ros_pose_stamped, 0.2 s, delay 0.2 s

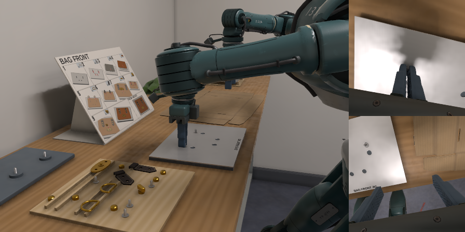R 331 -270 166, 0 0 -100, 0 -100 0, 92. L 431 -31 27, 0 1 -100, -1 -100 -1, 5. Base. Camera 186 831 371, 29 -92 -28, -95 -30 -1
right_pose: {position: {x: 0.3313, y: -0.2701, z: 0.1660}, orientation: {x: -1.000, y: 0.000, z: -0.001, w: 0.002}}
right_gripper: {position: 0.0920}
left_pose: {position: {x: 0.4315, y: -0.0313, z: 0.0275}, orientation: {x: -1.000, y: 0.004, z: 0.000, w: 0.003}}
left_gripper: {position: 0.0046}
base: {forward: 0.0000, left: 0.0000, turn_left: 0.000}

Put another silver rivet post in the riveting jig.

right_pose: {position: {x: 0.3311, y: -0.2700, z: 0.1657}, orientation: {x: -1.000, y: 0.000, z: -0.001, w: 0.002}}
left_pose: {position: {x: 0.4315, y: -0.0313, z: 0.0273}, orientation: {x: -1.000, y: 0.004, z: 0.000, w: 0.003}}
left_gripper: {position: 0.0196}
base: {forward: 0.0000, left: -0.0002, turn_left: 0.000}
